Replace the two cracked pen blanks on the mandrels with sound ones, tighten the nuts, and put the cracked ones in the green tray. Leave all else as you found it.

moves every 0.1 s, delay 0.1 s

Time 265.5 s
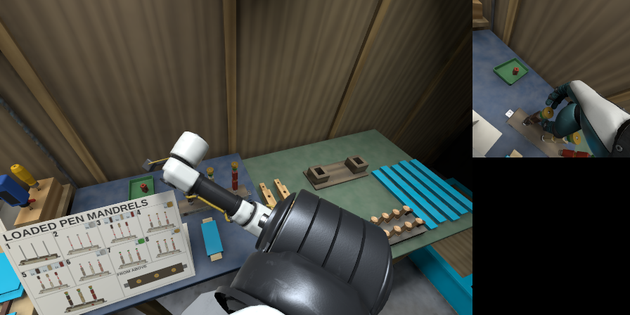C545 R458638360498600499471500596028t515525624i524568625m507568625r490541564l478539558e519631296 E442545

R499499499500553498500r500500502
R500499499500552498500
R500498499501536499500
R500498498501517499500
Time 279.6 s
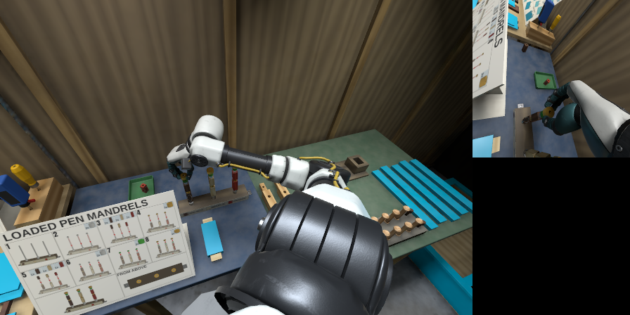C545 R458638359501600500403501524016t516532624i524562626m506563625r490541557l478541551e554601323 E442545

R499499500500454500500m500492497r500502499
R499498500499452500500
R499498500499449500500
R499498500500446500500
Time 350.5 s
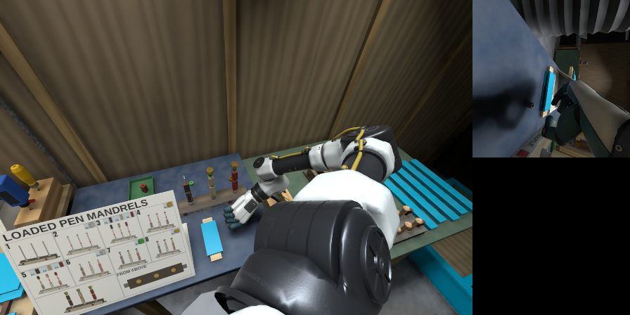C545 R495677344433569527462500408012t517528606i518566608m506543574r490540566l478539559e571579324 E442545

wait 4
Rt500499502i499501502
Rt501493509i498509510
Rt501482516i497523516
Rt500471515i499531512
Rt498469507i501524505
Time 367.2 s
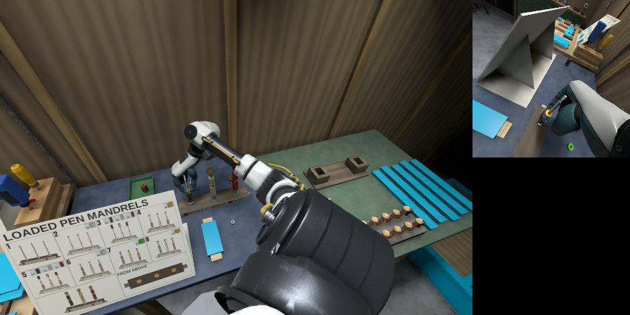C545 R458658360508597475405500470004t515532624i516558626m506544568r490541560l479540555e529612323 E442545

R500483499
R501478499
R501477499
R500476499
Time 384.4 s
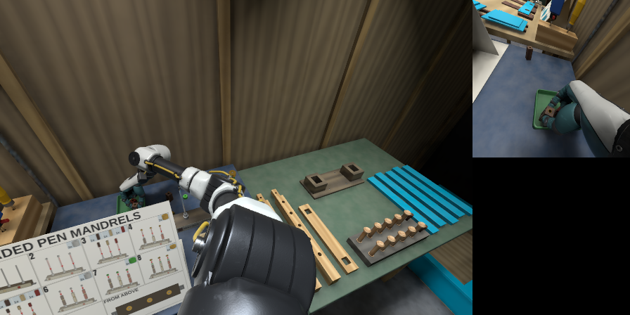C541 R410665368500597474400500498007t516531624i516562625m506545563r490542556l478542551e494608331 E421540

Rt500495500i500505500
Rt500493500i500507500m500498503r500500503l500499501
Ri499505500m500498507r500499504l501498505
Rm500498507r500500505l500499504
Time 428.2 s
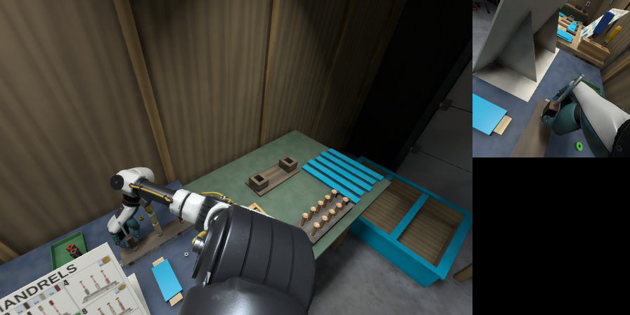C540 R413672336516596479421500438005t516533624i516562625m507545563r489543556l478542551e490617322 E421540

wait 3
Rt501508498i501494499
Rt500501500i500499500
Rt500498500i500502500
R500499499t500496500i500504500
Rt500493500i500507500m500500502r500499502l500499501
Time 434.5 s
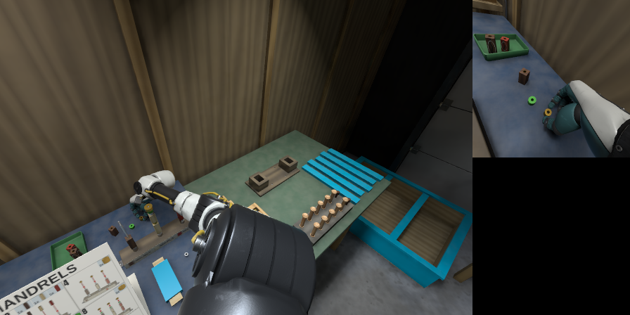C540 R405688373490597476407500537006t515532625i515563625m506543574r490540566l479539560e486616322 E421540

Rt500505500i501496500
Rt500502499i500499500
Rt500506498i501495499m500500499r500501499l500500499
Ri500494498m500500497r500500497l500500497
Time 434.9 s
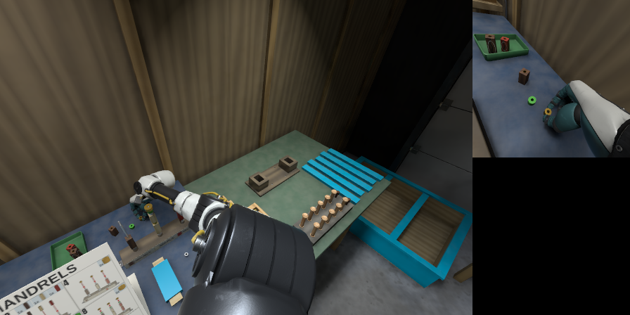C540 R405688373490597476407500537003t515535625i516562626m506543574r490540566l479539559e486616322 E421540

Ri501494498
Ri500495499m500500497r500500497l501500497
Rm500500497r500501498l500501498
Rm500500497
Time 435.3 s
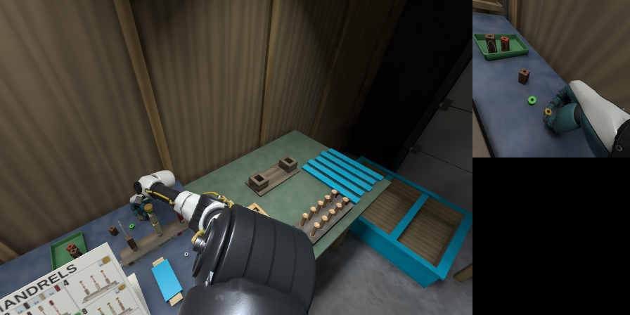C540 R405688373490597476407500537002t515535624i515561625m506544571r490540562l479539556e486616322 E421540

Rr500501499
R501497498
R501491498
R501483498
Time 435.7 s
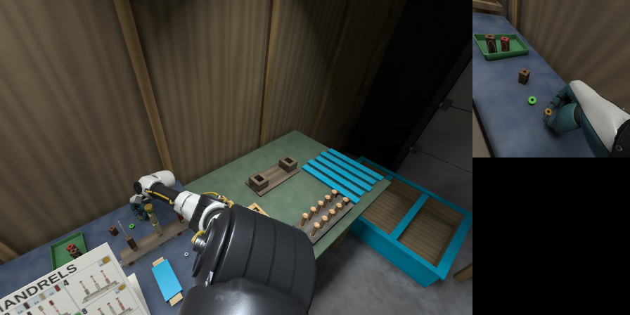C540 R406688372490597476407500537002t515535624i515561626m506544569r490541561l478540555e487617322 E421540

R501473496500495500500
R502466491500489500500
R504460485500484500500
R505459479500482500500
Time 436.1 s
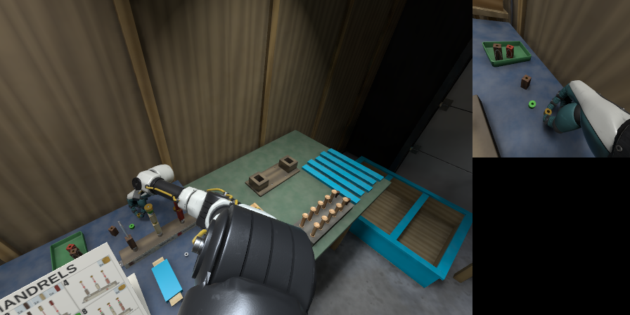C540 R406678370493597475404500529002t515535624i515561626m506544569r490541561l478540555e494614326 E421540

R505458475500480500500
R506458472500480500500
R506458471499480500500i501495498m500500499r500500499
R507459471499480500500t501506498i501494498l500500499
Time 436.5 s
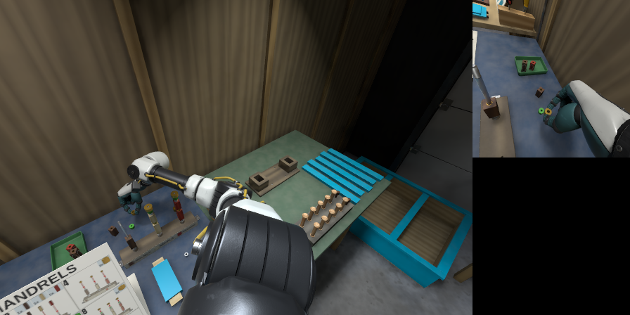C540 R408662361499597475400500503002t515535624i515561626m506544568r490541561l478540555e501609331 E421540

R506459471499480500500m500500498r500501499
R506459470499480500500r500501499
R506460471499481500500
R506460472500481500500
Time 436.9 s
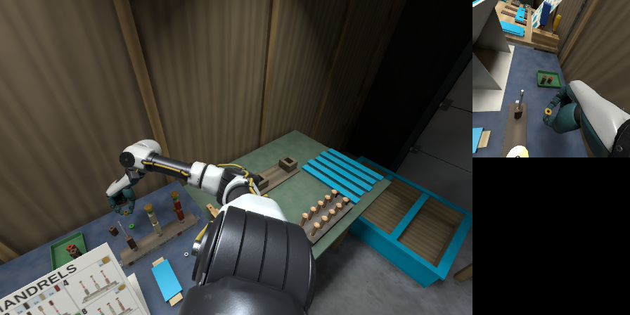C540 R410649351505597475402500479002t516535624i516561625m507544567r490542560l478540554e503604335 E421540

R505463473499481500500
R505468473499480500500
R504479477499481500500
R503491481500482500500
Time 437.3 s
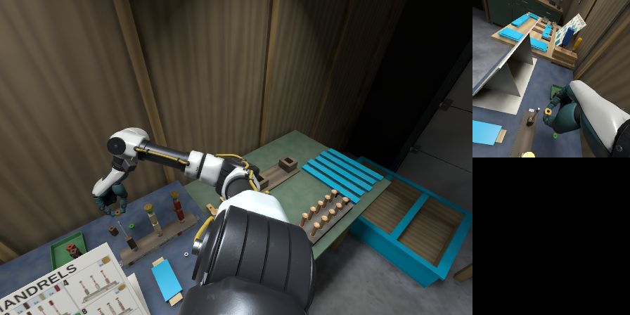C540 R413635341511597477411500455002t516535624i516561625m507544566r490542559l478540554e502599338 E421540

R501503489500487500500
R500510495
R501509498499498499500
R501503499
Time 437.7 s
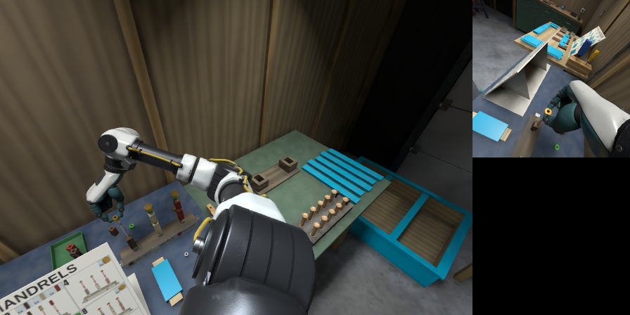C540 R414635336515597480421500439002t516535624i516561625m507544566r490542559l478540554e497603336 E421540

hold
hold
hold
R500499500
R499499501
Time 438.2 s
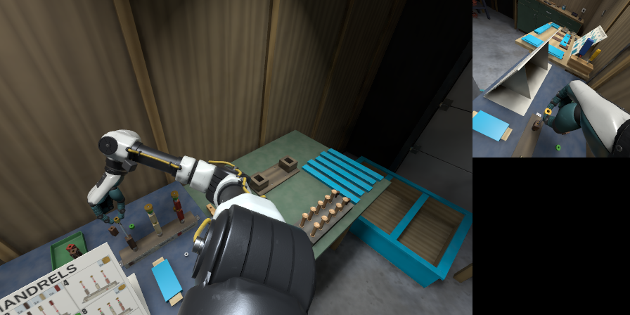C540 R414636336516597479421500439002t516535624i516561625m507544566r490542559l478540554e497603335 E421540

R500501501501500500500
R500503499
R501504499
R500503499
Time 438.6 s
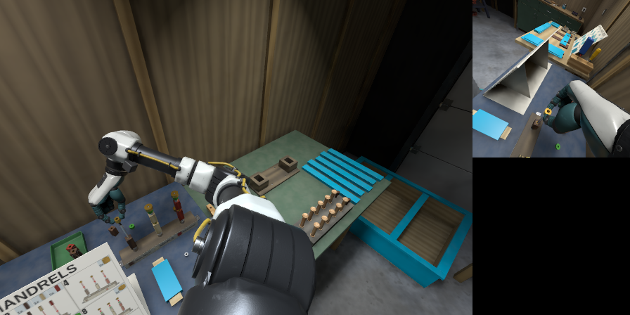C540 R413637337516597480421500439002t516535624i516561625m507544566r490542559l478540554e496604335 E421540

R500502499
R500501498
hold
R501499499
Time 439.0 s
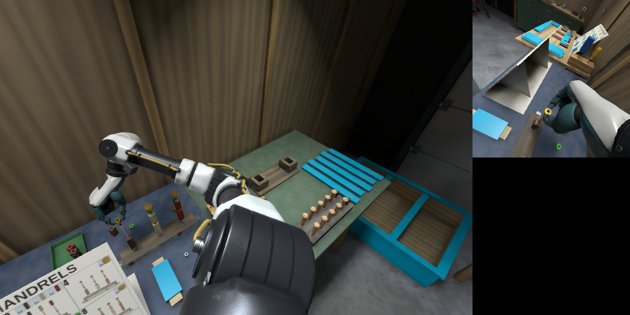C540 R414639337516597480421500439002t516535624i516561625m507544566r490542559l478540554e496605334 E421540

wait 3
R500502499t499505499i501494498l501501499
R500506499
R500509498
R500509498
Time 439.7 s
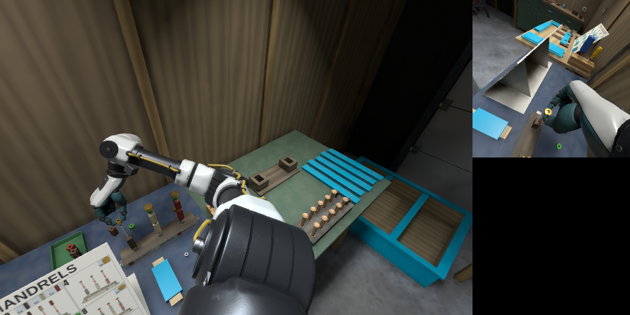C540 R413640337516597480421500439002t515535625i516560625m507544566r490542559l479541553e496605334 E421540

hold
R501501499t501507498
hold
hold
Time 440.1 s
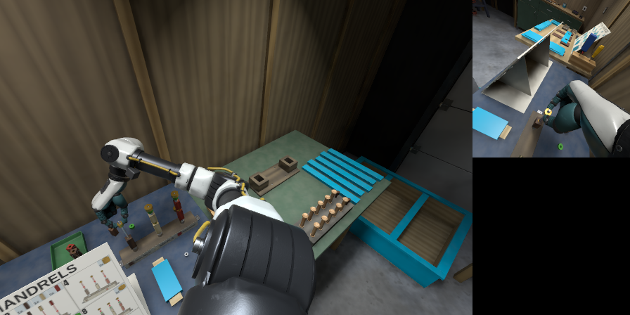C540 R414643337516597480421500439002t515535625i516560625m507544566r490542559l479541553e496607333 E421540

hold
R500504499
R500510499
R500514499
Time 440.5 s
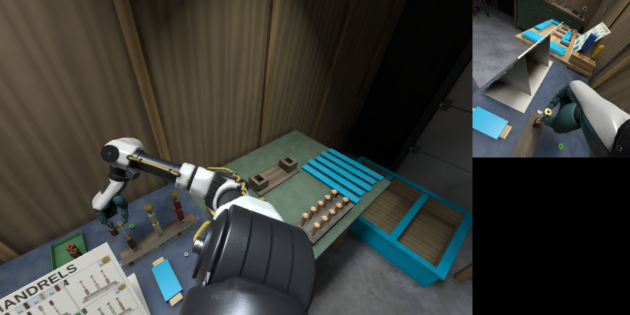C540 R414644337516597480421500439002t515535624i516560625m507544566r490542559l479541553e496607333 E421540

R500514499
R501514499
R501514498
R501514498
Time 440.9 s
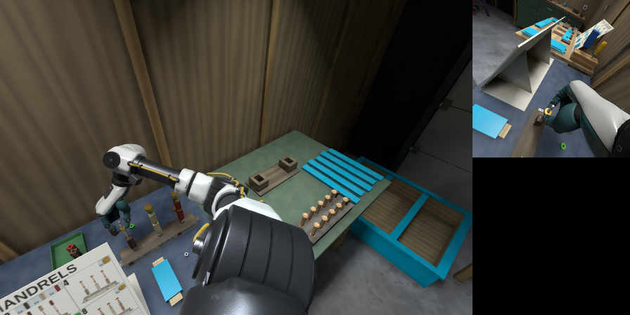C540 R413650337516597480421500439002t515535624i516560625m507544566r490542559l479541553e495610330 E421540

R500513499
R500513499
R500513499
R500512499
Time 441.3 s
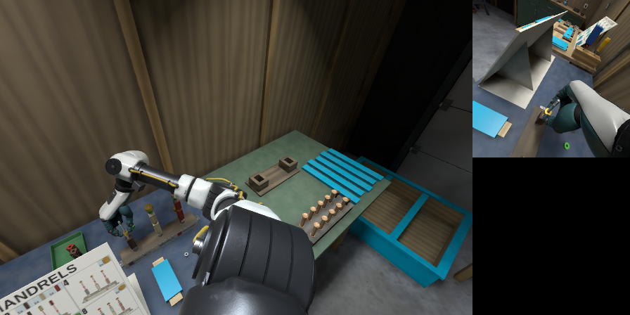C540 R414656337516597480421500439002t515535624i516560625m507544566r490542559l479541553e494612328 E421540

R500510499
hold
hold
hold
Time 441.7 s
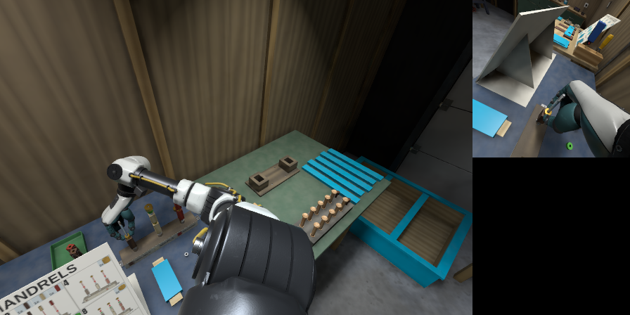C540 R413660337516597480421500439002t515535624i516560625m507544566r490542559l479541553e493614326 E421540

Rt501504499i501496499
Rt500501500i500499500
Rt500499500i500501500
Rt500497500i500503500
Rt500495500i500505500
Rt499489500i499510500m500500502r500499503l500499502
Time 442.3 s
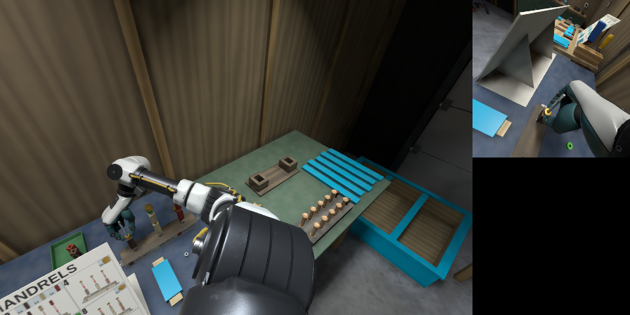C540 R413660337516597480421500439006t516532625i516563625m507544566r490542559l479541553e493614326 E421540

Ri499507500m500501504r500498503l499500503
Rt500494500r500498504
Rm500501503r500499503l500500502
Rl500500502
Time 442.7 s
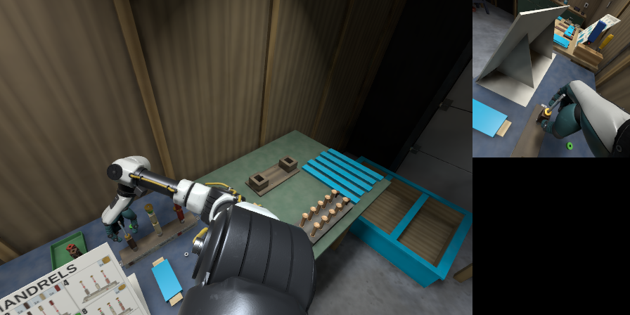C540 R413660337516597480421500439020t515523625i515571625m507544570r490540563l478541556e493614326 E421540

R500497499m500500502r500501502l501498503
R501487499
R501474499m500500502l501499501
R501463499
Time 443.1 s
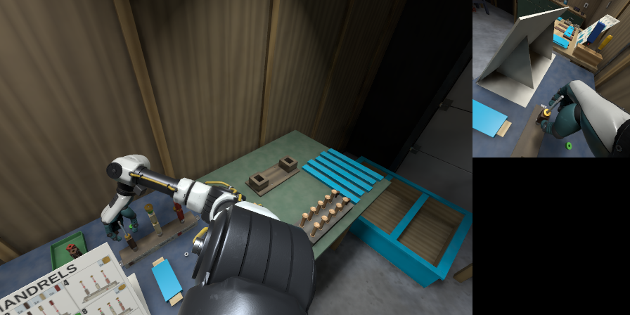C540 R414658337516597480421500439020t515522625i515571625m507544572r490540566l479539559e494613327 E421540

R500458499m500499501
R500455498m500499501
R500458498499501500500
R498469501499507500500
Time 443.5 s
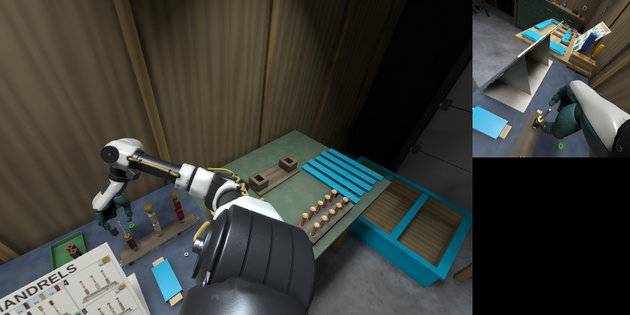C540 R413640337516597480421500439020t515522625i515571625m507544574r490541566l479539559e496605334 E421540

R494483504500514500500
R490499507500518500500
R486512509500519500500
R483522511500520500500
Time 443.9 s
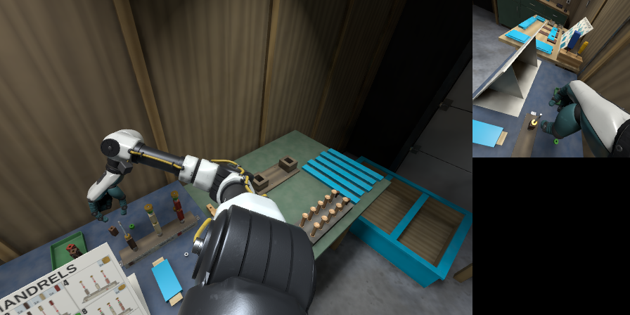C540 R410637339512597477411500455020t515522625i515571625m507543574r490541566l479539559e499603336 E421540

R480528512500520500500
R480531513500520501500
R479532513500520501500
R480532513501520500500
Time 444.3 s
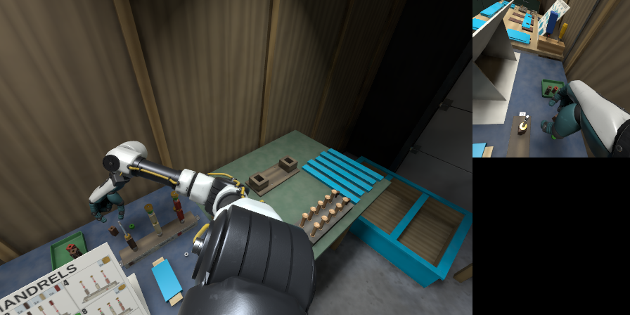C540 R403648344505596474402500480020t515522625i515571625m507543574r490541566l479539559e496609331 E421540

R480533512501520500500
R480533512501520500500
R480533513501520500500
R480533513501521500500
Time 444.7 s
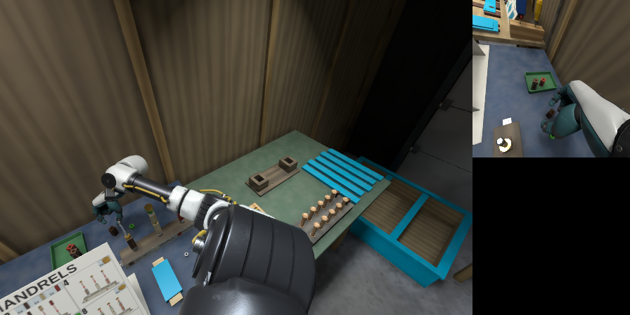C540 R394662350498596473400500508020t515522625i515571625m507543574r490541566l479539559e490616323 E421540

R481532513501520500500
R482529511501518501500
R485523509502515501500
R492514504502509500500
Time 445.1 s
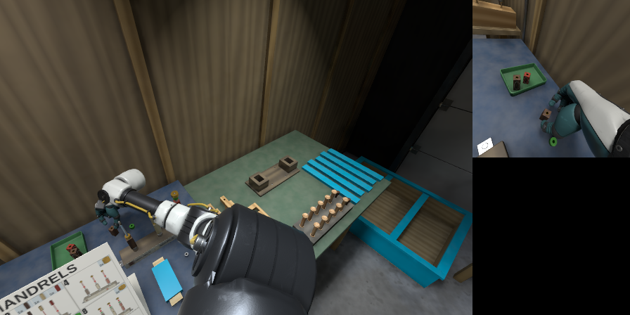C540 R387674355491596475406500533020t515522625i515571625m507543574r490541566l479539559e480620315 E421540

R497504501
hold
hold
hold
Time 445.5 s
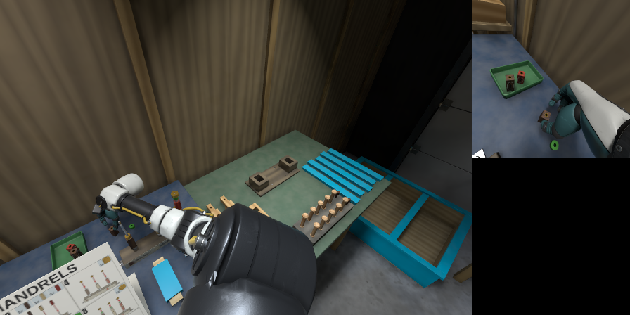C540 R385677356490597476408500538020t515522625i515571625m507543574r490541566l479539559e477620313 E421540

R501504499
R501510499
R501515498
R501515498
R501515499
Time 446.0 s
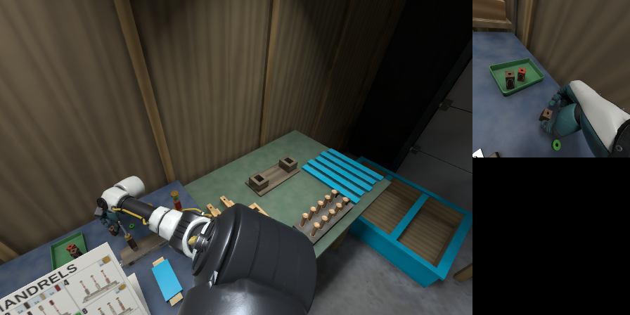C540 R385681356490597476407500538020t515522625i515571625m507543574r490541566l479539559e476620312 E421540

R501514499
R501508499
hold
R501498499
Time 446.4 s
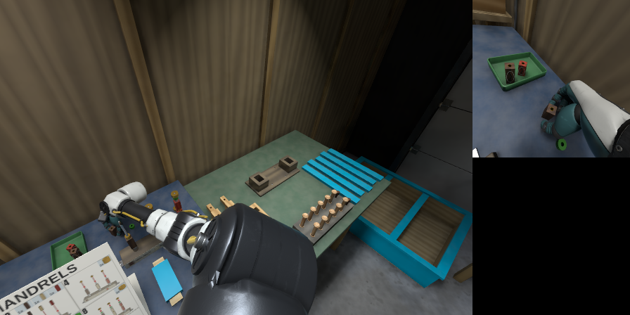C540 R385687356490597476407500538020t515522625i515571625m507543574r490541566l479539559e473620311 E421540

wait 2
Rt500506500i500495500
hold
Rt500506500i500495500
Rt500506500i500495500
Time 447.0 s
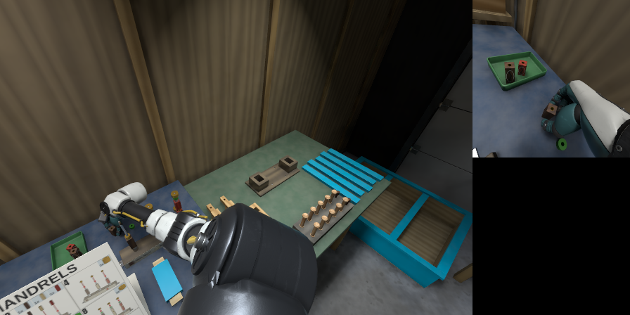C540 R385687356490597477407500538013t515527625i515567625m507543574r490541566l479539559e473620311 E421540

Rt500505500i500495500
Rt500506500i501495500
Rt500502499i500498499
Rt500507498i501493498m500500499
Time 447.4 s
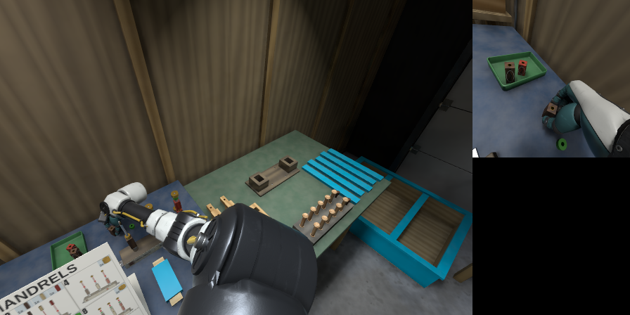C540 R385687356490597476407500538006t515532625i515563626m507543574r490541566l479539559e473620311 E421540

Rt501513496i502487496m500500497r500500497l500500498
Rt501516495i502484495
Ri502485495m500500497r500500497l501500497
Rt502517494m500500497r500500497
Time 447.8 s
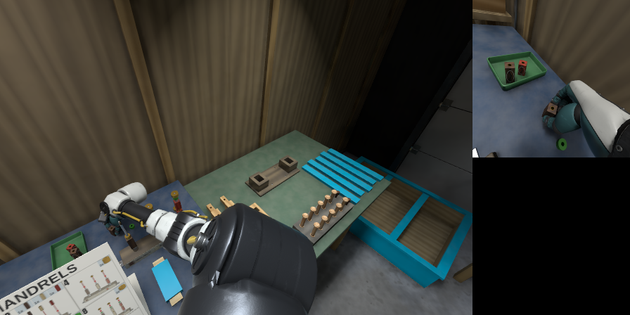C540 R385687356490597476407500538005t515533625i515561625m507544572r490541563l479539558e473620311 E421540

Rm500500497l501501498
Ri503485495m500500497r500500497l500500498
hold
R501496499m500500497r499500497l500500498
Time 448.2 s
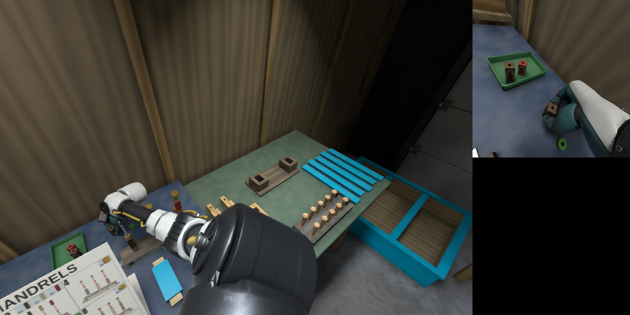C540 R385687356490597476407500538004t515533624i515562625m507544568r491540560l479540555e473620311 E421540

R501487499500498500500
R502476498500496500500m500500497r500501498l500501498
R506463495500490500500
R512457490500484500500
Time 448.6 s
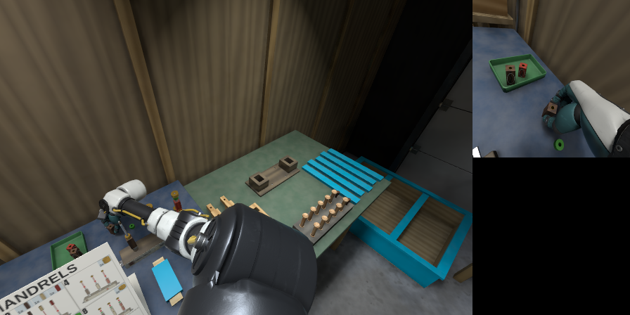C540 R386682356491597476406500535004t515533624i516562625m507544564r490541557l479540552e477620313 E421540

R518454488500480500500m500501499r499501499l500501499
R521454485499479500500
R522455483499479500500
R523456482499479500500r500502499l500501499
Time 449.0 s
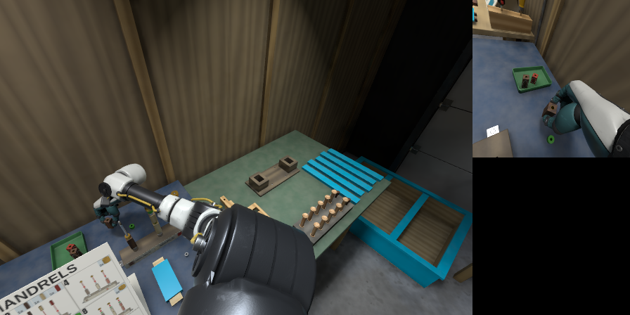C540 R392664351498597475400500509005t515533624i516562625m507545563r490542556l478541551e487617321 E421540

R523456482499478500500
R524456483500478500500
R524456482500479500500
R523457482499479499500
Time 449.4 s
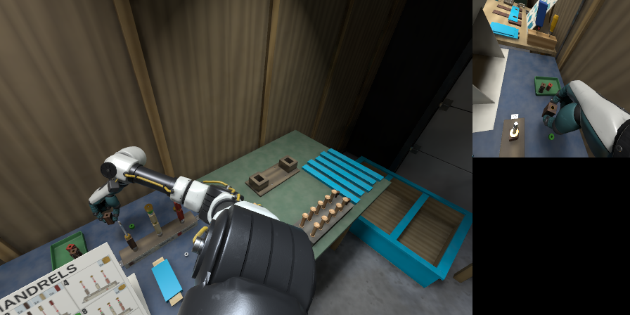C540 R402648345505597476402500480005t515534624i516562625m507545563r490543556l478542550e495610331 E421540

R523459482499479499500
R521463484499479500500t503515495
R519475486499479500500
R515486488499480500500
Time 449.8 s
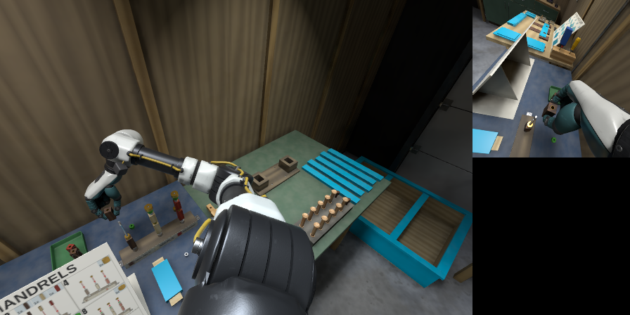C540 R409635339511597478410500457005t516533624i516562625m507545563r490543556l478542550e499602336 E421540

R509501492499485500500
R503509496499492499500
R500509498500497499500
hold
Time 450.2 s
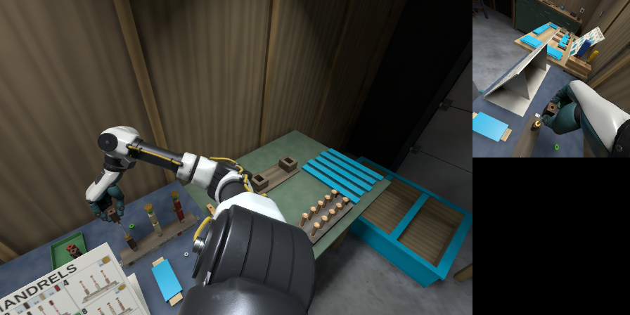C540 R414634336516597479421500439005t517533624i517562625m507545563r490543556l478542550e496603336 E421540

R501499499500500500500
R501499498
hold
hold
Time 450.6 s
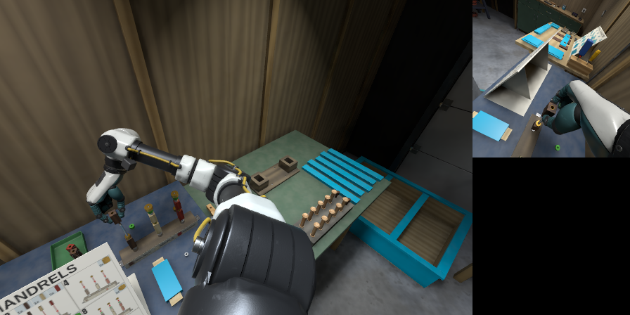C540 R414635336516597479421500439005t517533624i517562625m507545563r490543556l478542550e497603335 E421540

R500498499
R499499499
hold
hold
hold
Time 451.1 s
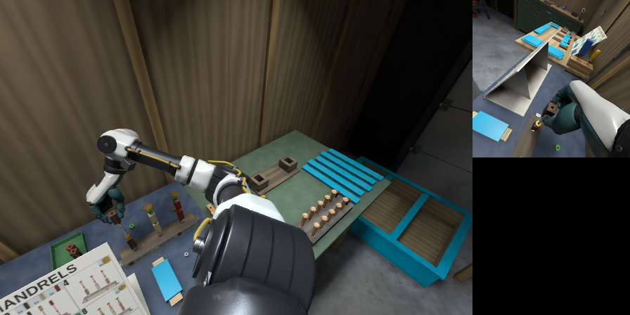C540 R413635336516597479421500439005t517533624i517562625m507545563r490543556l478542550e496603335 E421540

R502498500
hold
R502500500
R501503499
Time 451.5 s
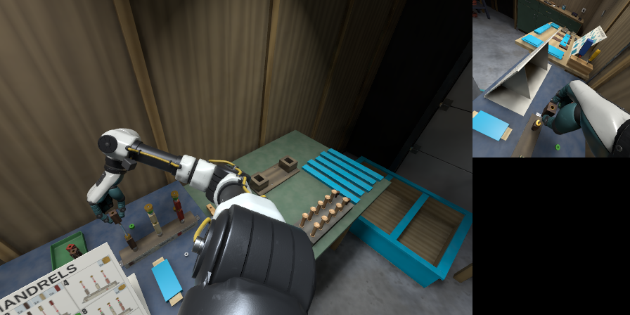C540 R414635336516597479421500439005t517533624i517562625m507545563r490543556l478542550e497603336 E421540

R500504499
R500503499
R500501499
R500501499
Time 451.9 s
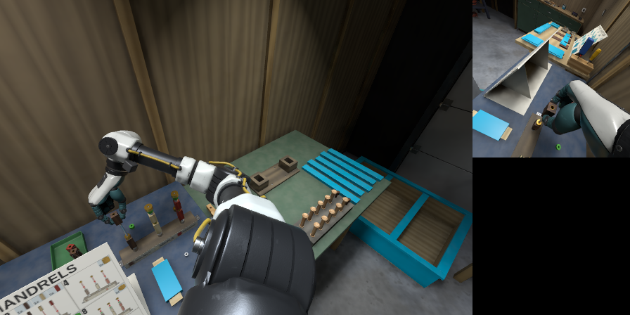C540 R414637336516597479421500439005t517533624i517562625m507545563r490543556l478542550e497604335 E421540

hold
hold
R500500500
R499500501
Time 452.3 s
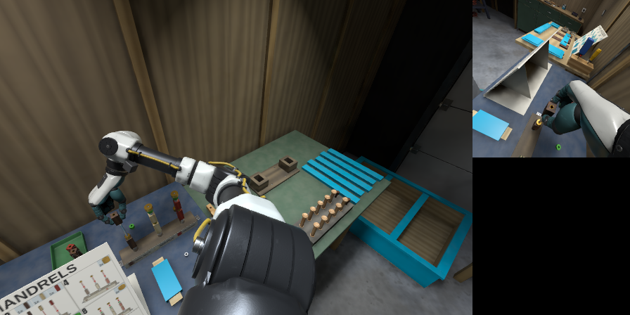C540 R414637337516597479421500439005t517533624i517562625m507545563r490543556l478542550e496604335 E421540

R499500500
hold
R500500498
R501500497
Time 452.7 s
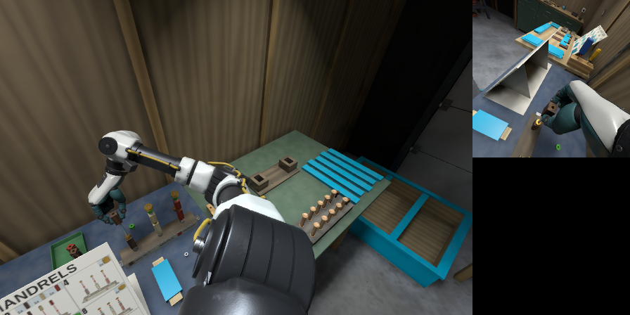C540 R413637337516597479421500439005t517533624i517562625m507545563r490543556l478542550e496604335 E421540

hold
R502500498
R502499499
R502498500
